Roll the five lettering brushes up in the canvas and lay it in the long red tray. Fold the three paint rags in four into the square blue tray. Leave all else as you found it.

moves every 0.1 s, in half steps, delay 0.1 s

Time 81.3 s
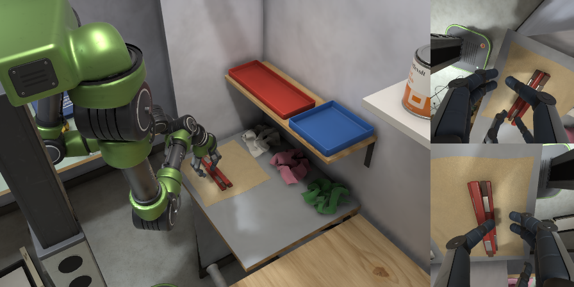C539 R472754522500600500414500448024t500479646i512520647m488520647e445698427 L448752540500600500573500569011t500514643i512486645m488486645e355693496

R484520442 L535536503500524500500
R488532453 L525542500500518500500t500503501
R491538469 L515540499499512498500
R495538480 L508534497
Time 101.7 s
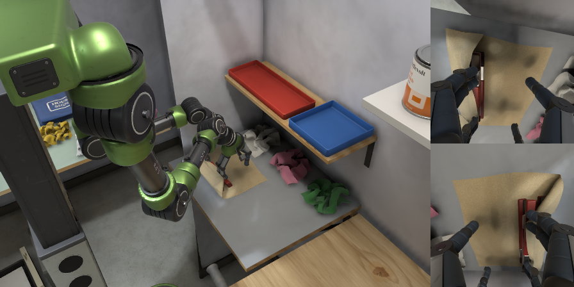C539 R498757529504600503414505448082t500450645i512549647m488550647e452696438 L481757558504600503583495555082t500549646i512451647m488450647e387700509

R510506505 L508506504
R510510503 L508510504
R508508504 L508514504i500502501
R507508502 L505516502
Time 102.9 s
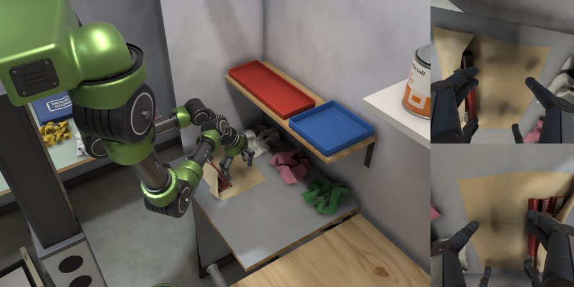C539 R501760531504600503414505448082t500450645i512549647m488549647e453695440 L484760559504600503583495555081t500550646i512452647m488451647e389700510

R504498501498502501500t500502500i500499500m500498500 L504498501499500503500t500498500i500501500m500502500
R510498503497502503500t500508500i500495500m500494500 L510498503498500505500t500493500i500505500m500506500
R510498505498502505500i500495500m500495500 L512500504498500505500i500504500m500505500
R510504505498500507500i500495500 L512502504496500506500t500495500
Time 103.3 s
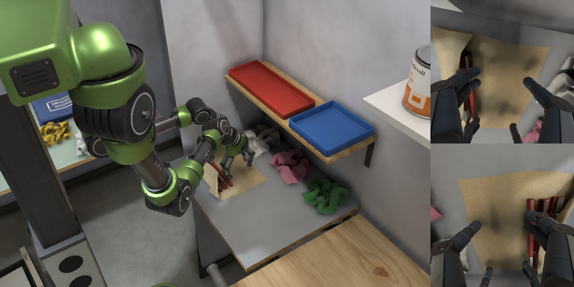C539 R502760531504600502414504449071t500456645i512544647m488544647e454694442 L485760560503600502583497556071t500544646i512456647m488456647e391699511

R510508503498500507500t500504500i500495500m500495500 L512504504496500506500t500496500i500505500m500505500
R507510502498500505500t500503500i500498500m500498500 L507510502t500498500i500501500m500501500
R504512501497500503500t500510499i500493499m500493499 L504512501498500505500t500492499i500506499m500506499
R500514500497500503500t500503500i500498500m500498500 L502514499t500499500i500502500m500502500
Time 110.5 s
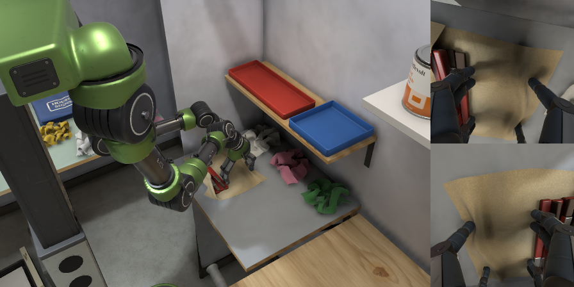C539 R501766531497600499414497449096t500443645i512556647m488556647e455694444 L484765558497600499583503556091t500554645i512446647m488446647e393699512

R501470497 L499472503
R499462496501500497500t500499500 L496464501499500498500t500501500
R492458490 L490460497501500497500t500502500
R488462485502500495500 L485462493503500497500
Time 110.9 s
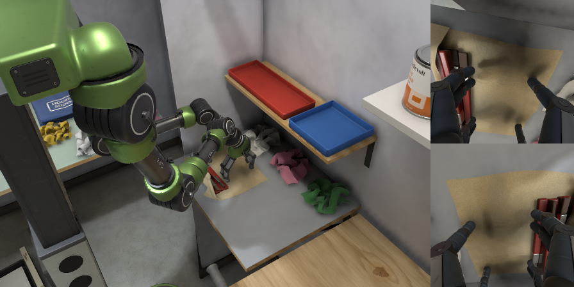C539 R501761531497600498414497449096t500443646i512556647m488556647e454694443 L483762559497600498583503556091t500554646i512446647m488446647e392699511

R489472487t500499500 L487472492
R493484492 L492484494501500497500
hold
L500498500
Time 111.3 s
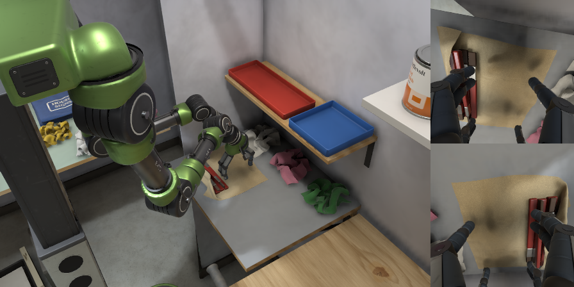C539 R500757529499600499414499449097t500442646i512556647m488556647e453695440 L482757558499600499583501556092t500555646i512446647m488446647e390699510

hold
hold
R488496489t500508500i500493500m500493500 L487496492t500493500i500508500m500508500
R476494481t500512500i500489500m500489500 L474492486t500490500i500512500m500512500
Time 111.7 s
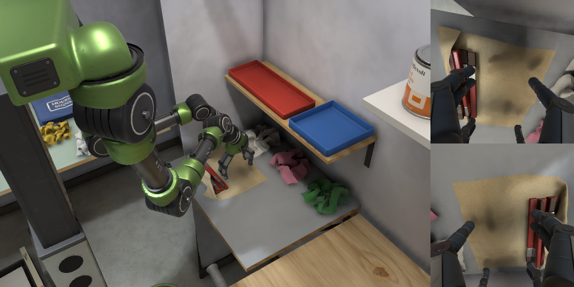C539 R500757529499600499414499449094t500444646i512555647m488555647e453695440 L482757558499600499583501556090t500554646i512447647m488447647e390699510

R467494473t500512500i500489500m500489500 L463494479t500490500i500512500m500512500
R464494470t500511500i500489500m500489500 L460494478t500490499i500512500m500512500
R463498468t500512500i500488500m500489500 L460498478t500489500i500512500m500512500
R464498470t500512500i500488500m500488500 L462498477500498500500t500488500i500512500m500512500
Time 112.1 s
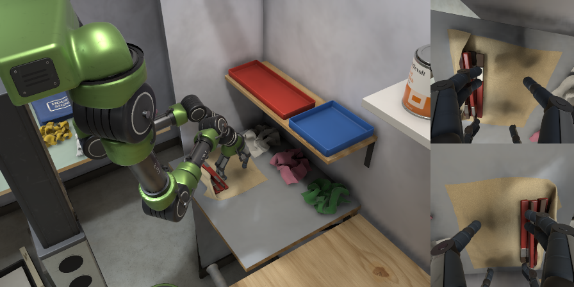C539 R495757526499600499414499449068t500457646i512543647m488543647e450697435 L477757556499600499583501556064t500542646i512461647m488460647e384700507

R464500470t500512500i500488500m500488500 L462500477t500488500i500512500m500512500
R465500472t500512500i500488500m500488500 L463498479t500488500i500512500m500512500
R467500471t500512500i500487500m500487500 L461498480t500487500i500512500m500512500
R467498473t500508500i500488500m500487500 L464498481t500497499i500502499m500502499
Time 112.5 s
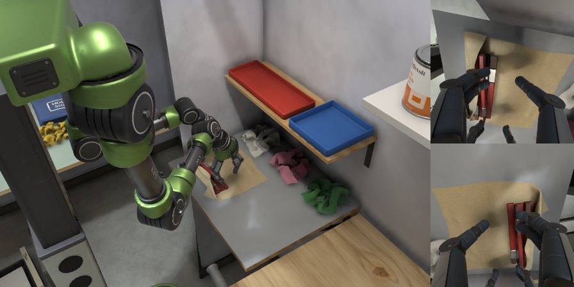C539 R489757521499600499414499449035t500474646i512526647m488527647e448698429 L470757552499600499583501556032t500525646i512477647m488477647e378699504

R472498476t500506500i500494500m500494500 L469500483t500492497i500506498m500506498
R478500480t500502499i500498499m500499499 L476500487t500498500i500501500m500501500
R487500488t500506498i500496498m500496498 L486500490t500492498i500506499m500506499
Rt500501500i500499500m500499500 Lt500489497i500508498m500509498
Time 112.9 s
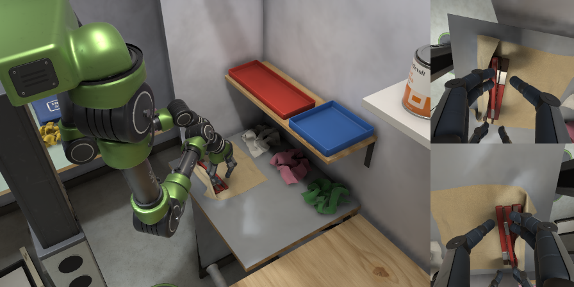C539 R485757517499600499414499449022t500480645i512519646m488520646e446699426 L466757550499600499583501556022t500520645i512481646m488480646e374699502

Rt500505499i500495499m500495499 Lt500499501i500501501m500502501
Rt500510497i500492498m500492498 Lt500500501i500501500m500501500
Rt500514494i500489496m500489496 Lt500505503i500497502m500497502
Rt500496501i500503501m500502501 L497498499t500503501m500498501
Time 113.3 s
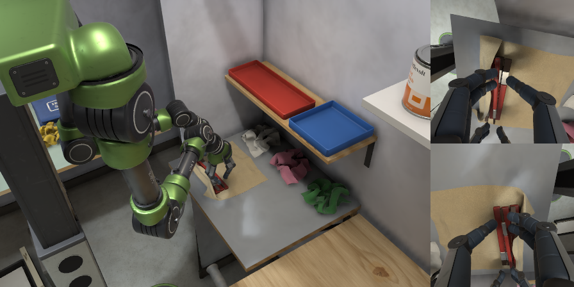C539 R485757517499600499414499449009t500488643i512513645m488514645e446699426 L466757550499600499583501556015t500516644i512484646m488484646e374699502

R496496499502500499500t500485504i500512503m500512503
R494492502505500502500t500484504i500513503m500513503 L497498497502498499500
R489486506510500503500 L495498498
R487482507513500506500 L492498496
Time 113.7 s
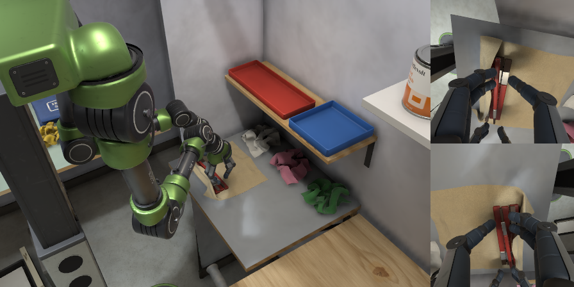C539 R485756518499600500414499449028t500477645i512522647m488522647e446699425 L465757550499600499582501557019t500519645i512482647m488483647e373698502

R482482508515500507500 L492498496
R479484512516500509500 L492498496
R477488512515500507500 L492498496
R473494514513500508500 L492498496
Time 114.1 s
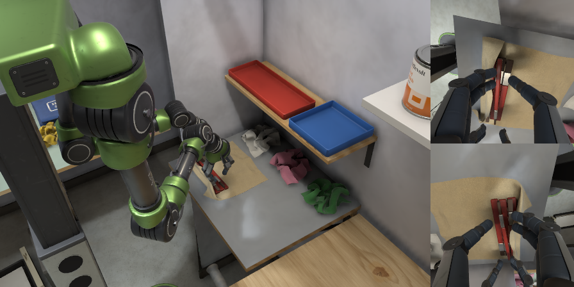C539 R482753520495600508414500449032t500475645i512524647m488524647e445699423 L464757549499600499582501557019t500519645i512482647m488483647e372698502

R472498512513500506500 L490498497
R472500512511500507500 L490498497
R472500512511500507500 L490498497502500499500
R472500512511500507500 L492498496
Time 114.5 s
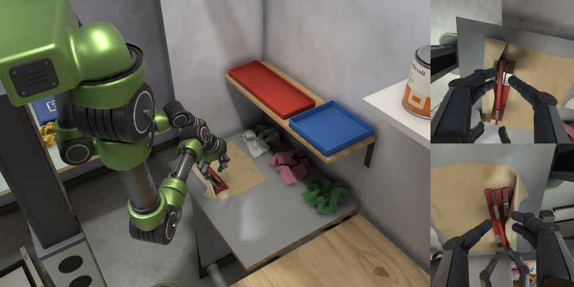C539 R478753522491598515414500448032t500475645i512524647m488524647e445699421 L463756549499600500582501557019t500519645i512482647m488483647e371698501

R476500510510500505500 L492498496
R481500507508500504500 L494498496
R487500505505500502500
R492500501
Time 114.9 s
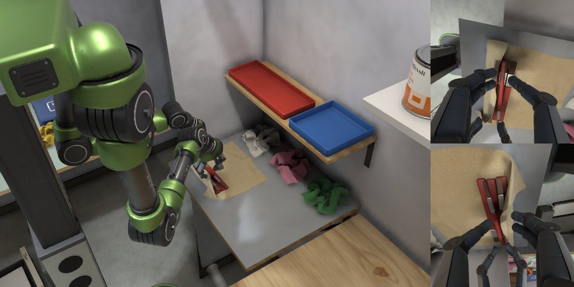C539 R474753524488597520414500449032t500475645i512524647m488524647e444699420 L462756549500600500582500557019t500519645i512482647m488483647e370698500

hold
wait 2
R499500496t500502499i500498499m500498499
R499504496497500499500t500507498i500494498m500494498
R500506494497500497500t500502500i500498500m500498500
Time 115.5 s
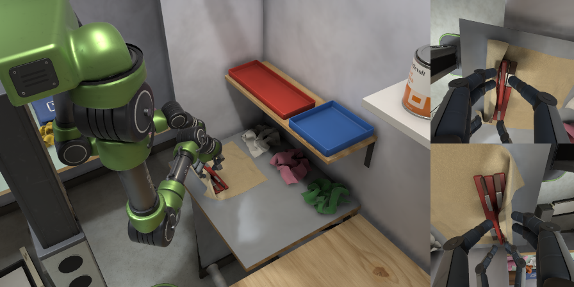C539 R473753524488597521414500449030t500476645i512523646m488523646e444699420 L462756549500600500582500557019t500519645i512482647m488483647e370698500

R502510493494500496500t500506498i500495499m500495499 L497500499
R501510491494500496500t500498501i500502501m500502501
R501512491492500496500t500498501i500501501m500501501
R499512492i500502501m500502501
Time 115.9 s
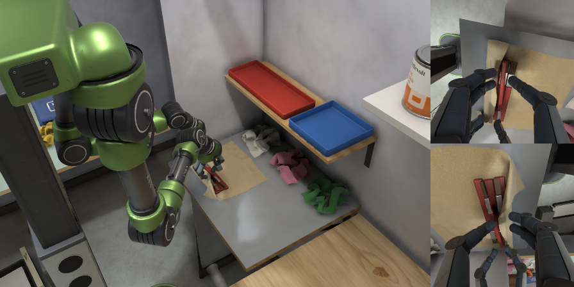C539 R474755523490598518414500449023t500480644i512520646m488520646e444699420 L462756549500600500582500557019t500519645i512482647m488483647e370698500

R500512494495500498500
R499512496495500498500
R499512498
R499512498497500497500 L499498498
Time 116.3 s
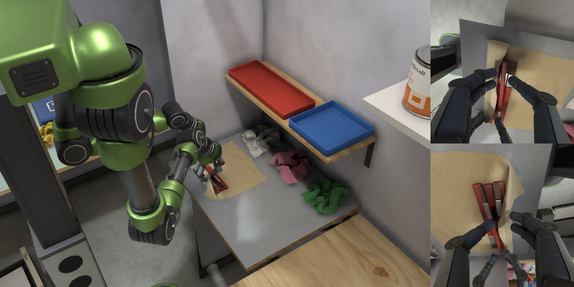C539 R474757522491599514414500449026t500478645i512521647m488521647e444699421 L462756549500600500582500557019t500519645i512482647m488483647e370698500

R499512498497500497500
R497510499
R497508499
hold
